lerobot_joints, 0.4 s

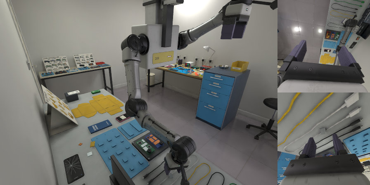R joints 23 16 -10 67 18 -102 27, 492 -328 856, -23 -1 -97, -40 -91 11, 50. L joints 117 6 -92 76 116 -97 71, 508 -52 1435, 0 0 -100, 0 -100 0, 94. Torso joints 528. Base. Camera 752 -704 1449, -74 54 -40, 59 80 -2
{"right_j1.pos": 22.7, "right_j2.pos": 15.8, "right_j3.pos": -9.8, "right_j4.pos": 67.3, "right_j5.pos": 18.3, "right_j6.pos": -101.6, "right_j7.pos": 27.2, "right_grip.pos": 54, "left_j1.pos": 117.0, "left_j2.pos": 6.0, "left_j3.pos": -92.4, "left_j4.pos": 75.7, "left_j5.pos": 116.0, "left_j6.pos": -97.0, "left_j7.pos": 70.8, "left_grip.pos": 100, "t1.pos": 528.2, "forward.pos": 0.0, "left.pos": 0.0, "turn_left.pos": 0.0}

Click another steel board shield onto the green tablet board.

{"right_j1.pos": 21.7, "right_j2.pos": 16.2, "right_j3.pos": -10.0, "right_j4.pos": 67.0, "right_j5.pos": 19.1, "right_j6.pos": -98.2, "right_j7.pos": 24.4, "right_grip.pos": 28, "left_j1.pos": 117.0, "left_j2.pos": 6.0, "left_j3.pos": -92.4, "left_j4.pos": 75.6, "left_j5.pos": 116.0, "left_j6.pos": -97.0, "left_j7.pos": 70.7, "left_grip.pos": 100, "t1.pos": 528.3, "forward.pos": 0.0, "left.pos": 0.0, "turn_left.pos": 0.0}
